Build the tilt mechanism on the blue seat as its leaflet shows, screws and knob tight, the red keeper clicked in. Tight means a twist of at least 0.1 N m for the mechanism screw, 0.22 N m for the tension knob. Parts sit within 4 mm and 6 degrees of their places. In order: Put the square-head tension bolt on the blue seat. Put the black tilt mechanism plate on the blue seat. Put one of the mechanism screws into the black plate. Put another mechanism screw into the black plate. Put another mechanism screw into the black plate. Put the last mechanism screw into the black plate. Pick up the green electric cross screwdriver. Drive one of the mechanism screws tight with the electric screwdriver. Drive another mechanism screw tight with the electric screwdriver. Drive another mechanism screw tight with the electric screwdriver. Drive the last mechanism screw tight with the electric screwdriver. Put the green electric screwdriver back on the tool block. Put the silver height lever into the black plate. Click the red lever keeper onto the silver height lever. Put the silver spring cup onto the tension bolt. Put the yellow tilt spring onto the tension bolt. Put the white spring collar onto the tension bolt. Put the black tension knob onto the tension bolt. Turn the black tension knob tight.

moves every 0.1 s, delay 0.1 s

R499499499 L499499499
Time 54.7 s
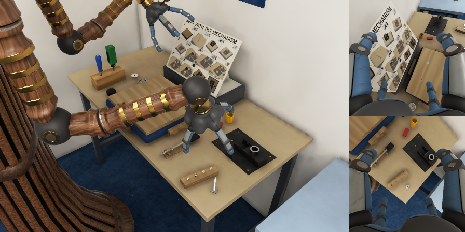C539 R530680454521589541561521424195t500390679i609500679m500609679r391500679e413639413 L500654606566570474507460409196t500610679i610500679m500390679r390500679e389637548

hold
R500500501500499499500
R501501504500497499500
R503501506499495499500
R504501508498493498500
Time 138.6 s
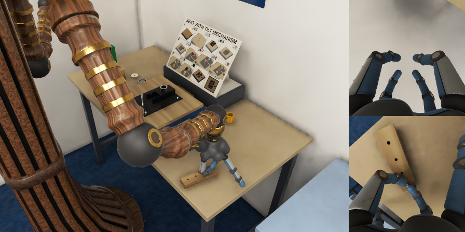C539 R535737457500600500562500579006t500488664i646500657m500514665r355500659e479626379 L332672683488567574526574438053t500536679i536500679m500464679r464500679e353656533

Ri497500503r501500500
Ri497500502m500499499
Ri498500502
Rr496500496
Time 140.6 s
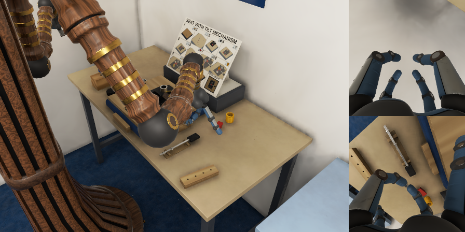C539 R516708507500600499561501579008t500486663i642500661m500514663r362500665e489635409 L332672683488567574526574438053t500536679i536500679m500464679r464500679e353656532

R481491547m500499500
R481495548501499500500
R481497549e507503544
R481499548e507500545
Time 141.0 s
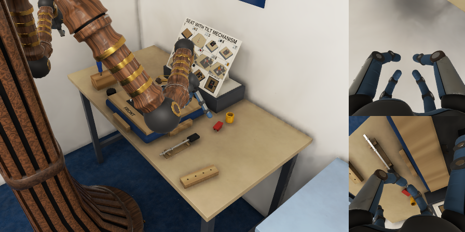C539 R507705529499600499561501579008t500486663i642500661m500514663r362500665e491638429 L332672683488567573526574438053t500536679i536500679m500464679r464500679e353656532

R482499547e506499544
R482499546e505497544
R482499546e505494544
R483500546e505492545
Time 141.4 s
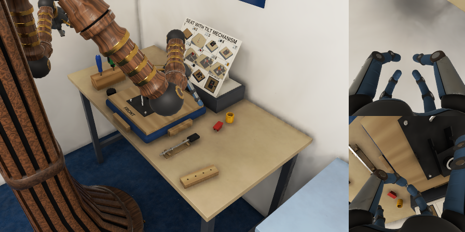C539 R499705550499600499561501579008t500486663i642500661m500514663r362500665e494636449 L332672683488567573526574438053t500536679i536500679m500464679r464500679e353656532

R483500547e504490546
R482499548e503487548
R483498548e501485549
R483499548e498484549
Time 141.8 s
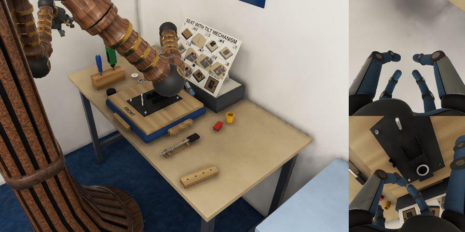C539 R491705571500600498561502579008t500486663i642500661m500514663r362500665e494631470 L332672683488567573526574438053t500536679i536500679m500464679r464500679e353656532

R483500548e495483550
R483503547e492481550
R487516536501499500500e488486540
R493532522e484494529
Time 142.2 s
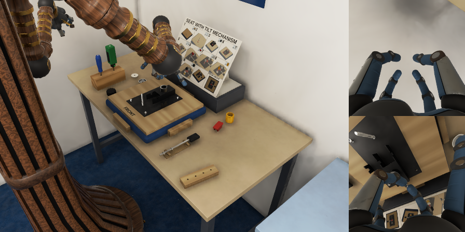C539 R482707592500600498560502580008t500486663i642500661m500514663r362500665e490623492 L332672683488567573526574438053t500536679i536500679m500464679r464500679e353656532

R498535510e486500516
R501529502e490502507
R502517498e495502502
Re499500500
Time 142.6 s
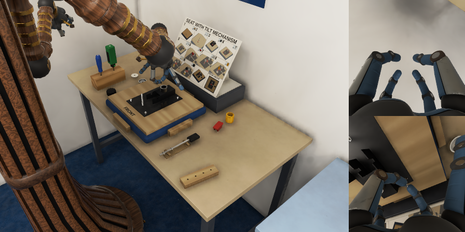C539 R481721596499600498560502580008t500486663i642500661m500514663r362500665e485624496 L332672683488567573526574438053t500536679i536500679m500464679r464500679e353656532

hold
R501499499
Rm500498499
R501503500500500498500
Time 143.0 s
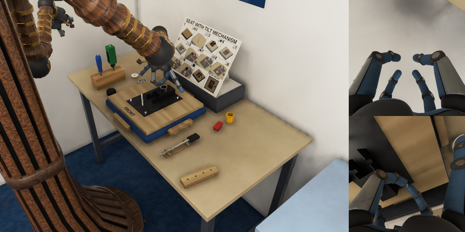C539 R481722596500600499560501580008t500486663i642500661m500514663r362500665e485624496 L332672683488567573526574438053t500536679i536500679m500464679r464500679e353656532

R503507500498500496500
R502507499m500499499
R501505499
R500505498
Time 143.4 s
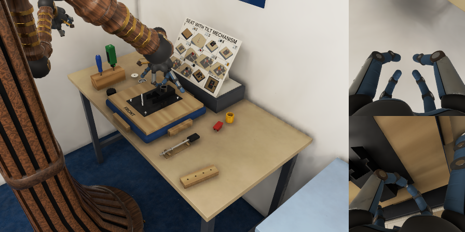C539 R482724597503600497560500580008t500486663i642500661m500514663r362500665e484623499 L332672683488567573526574438053t500536679i536500679m500464679r464500679e353656532

R500505498
R500503498
R500501498
hold
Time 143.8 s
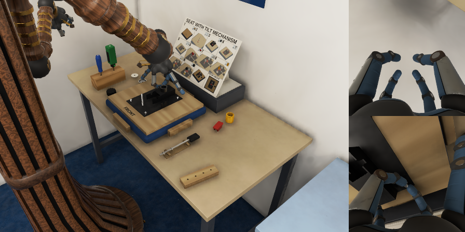C539 R482727597503600497560500580008t500486663i642500661m500514663r362500665e483623499 L332672683488567573526574438053t500536679i536500679m500464679r464500679e353656532

hold
R500499499
hold
L500499499
